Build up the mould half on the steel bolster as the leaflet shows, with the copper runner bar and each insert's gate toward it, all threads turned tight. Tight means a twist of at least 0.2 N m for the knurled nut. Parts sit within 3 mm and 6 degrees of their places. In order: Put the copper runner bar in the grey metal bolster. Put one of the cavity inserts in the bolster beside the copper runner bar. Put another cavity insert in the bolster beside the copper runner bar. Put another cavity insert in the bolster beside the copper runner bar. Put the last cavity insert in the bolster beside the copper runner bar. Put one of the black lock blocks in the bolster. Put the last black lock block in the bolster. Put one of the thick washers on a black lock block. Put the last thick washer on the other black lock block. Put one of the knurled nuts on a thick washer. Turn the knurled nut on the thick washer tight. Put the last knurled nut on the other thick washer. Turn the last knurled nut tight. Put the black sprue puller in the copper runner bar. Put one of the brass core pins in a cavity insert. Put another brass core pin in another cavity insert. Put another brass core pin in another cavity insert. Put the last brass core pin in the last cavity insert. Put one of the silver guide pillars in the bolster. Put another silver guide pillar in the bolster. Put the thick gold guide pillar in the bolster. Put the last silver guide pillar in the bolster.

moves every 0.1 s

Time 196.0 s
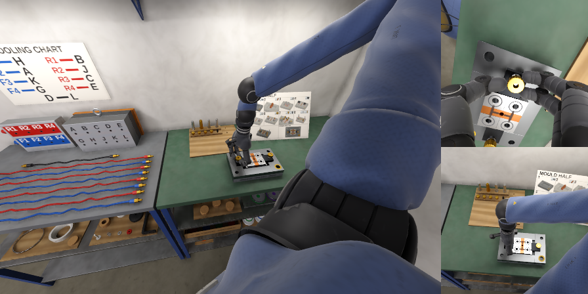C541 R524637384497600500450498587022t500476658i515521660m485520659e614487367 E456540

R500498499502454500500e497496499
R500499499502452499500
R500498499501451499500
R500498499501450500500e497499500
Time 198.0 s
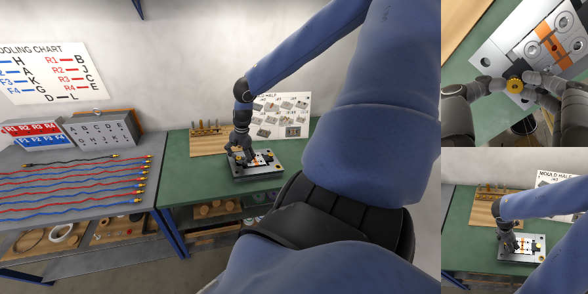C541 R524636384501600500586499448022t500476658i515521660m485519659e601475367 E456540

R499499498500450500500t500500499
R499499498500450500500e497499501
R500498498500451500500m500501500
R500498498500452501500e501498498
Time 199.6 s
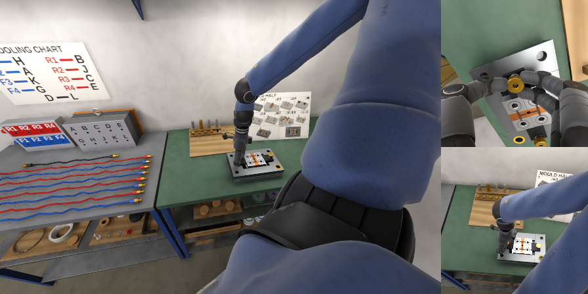C541 R524637384500600500530500595015t500479657i515517659m485515659e598472365 E456540

R499498499500540500500t500514494e502504502
R499498499500547499500t500515492i500486494m500487494
R499498500500548499500t500516491i500486493
R499498500501549500500m500487493
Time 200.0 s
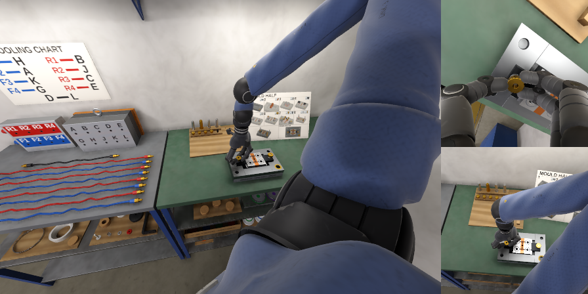C541 R524637384501600500583499555014t500480658i515517659m485515659e599473366 E456540

R500498500501549500500e506506501
R500498500500549500500
R500498500500549500500
R501498500500550500500e505506502
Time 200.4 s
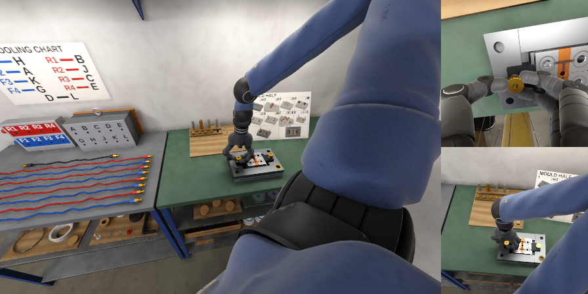C541 R524637384500600500599500486014t500480658i515517659m485515659e601475367 E456540

R501498500500550499500
R501498500500550499500
R501498500500550500500
R502498500501550500500e507507500
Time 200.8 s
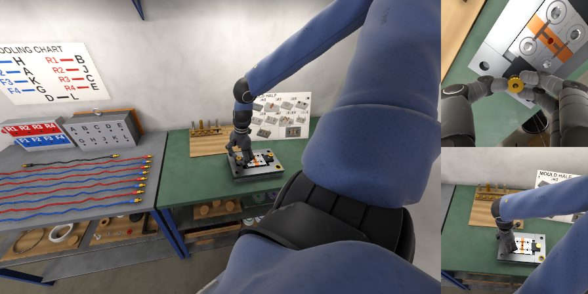C541 R524637384501600500564499423014t500480658i515517659m485515659e602477367 E456540

R502498500500549500500
R502498499500549499500
R502498499500550500500e506506500
R502498499500550500500
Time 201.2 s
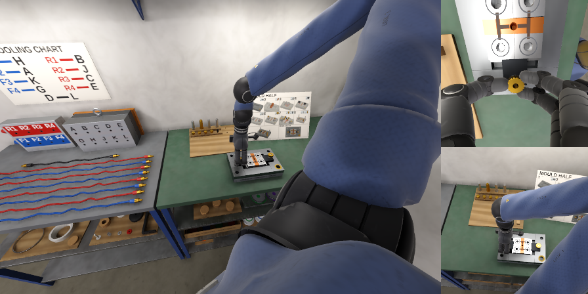C541 R524637384501600499497499400014t500480657i515517659m485515659e604478367 E456540

R502498499500550500500
R502498498500550499500
R502498498500550499500e506506501
R502498498500550500500
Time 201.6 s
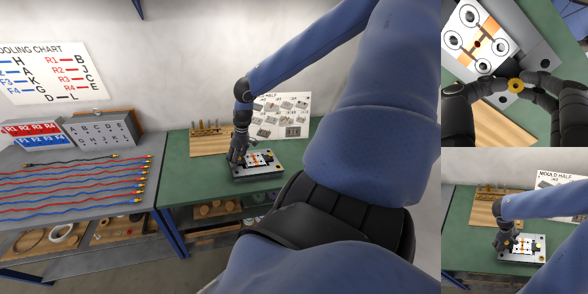C541 R524637384501600499430500428014t500480657i515517660m485515659e606480368 E456540

R502498497501550500500
R502498497501549500500e506506500
R501498497500549500500
R501498497500549500500
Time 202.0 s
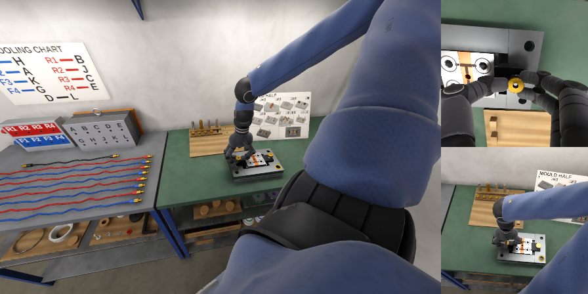C541 R525637384500600500400500493014t500480658i515517660m485515659e608482368 E456540

R501498497500548500500
R500498497500548499500e503505501
R500498497500548499500
R500498497500548500500t500511494i500490495m500491495
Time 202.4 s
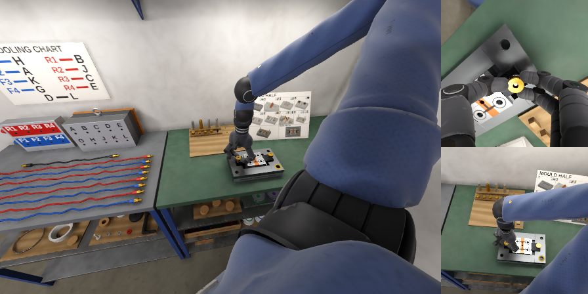C541 R525637384500600500419500559014t500480658i515517660m485515659e609484368 E456540

R500498498500548500500t500503499i500497499m500497499e506506501
R500498498500547500500t500499500i500501500m500501500
R499498498501535500500t500498500i500502500m500502500
R499499498500517500500t500497499i500503499m500503499
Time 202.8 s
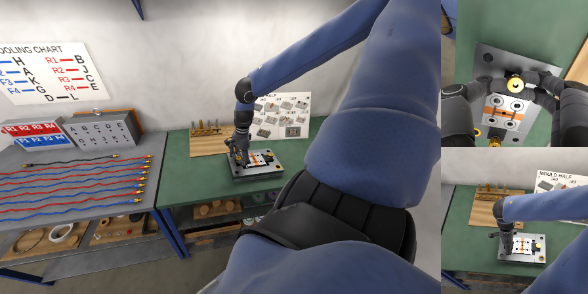C541 R524637384500600500465500594019t500477658i515519660m485517660e611486368 E456540

Rt500497499
Ri500502500m500502500
Rt500499500i500502500m500502500
R500498499501487500500t500501500i500501500m500501500
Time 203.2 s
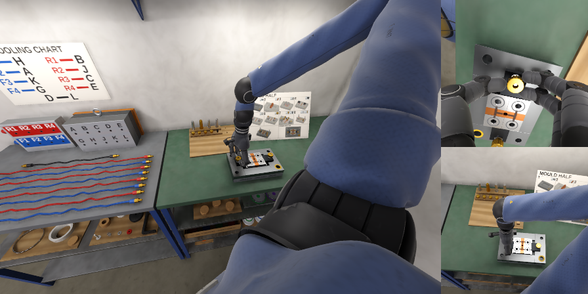C541 R524637384500600500464500593023t500475657i515522660m485520659e611486368 E456540

R500498499501469500500e499498499
R501498499500456500500m500502500
R501499499500452500500t500500501
R500499499500452500500e499498500
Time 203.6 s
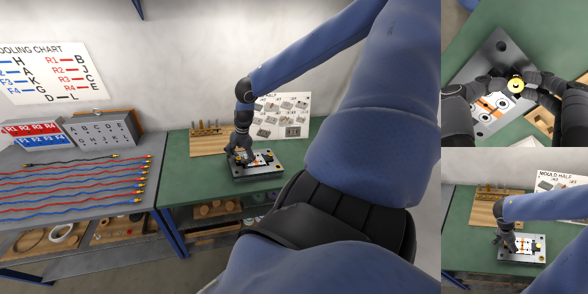C541 R525637384500600500416500554023t500476658i515522660m485521659e610485368 E456540

R500499499500452500500m500501501
R500498499500453500500i500501501
R500498499500453500500e498498499
R500498499500452500500
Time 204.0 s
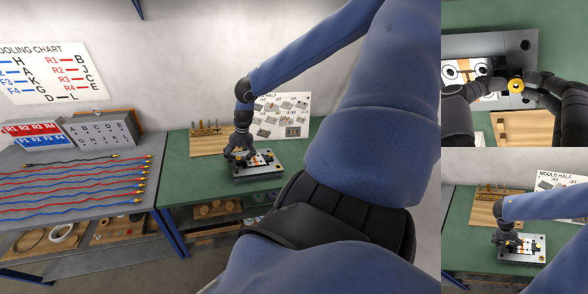C541 R525637384500600500401500487024t500476658i515523660m485522660e608482368 E456540

R500499499500452500500e497497500
R500499499500452500500
R499499500500451500500
R499498500500451500500e497497500
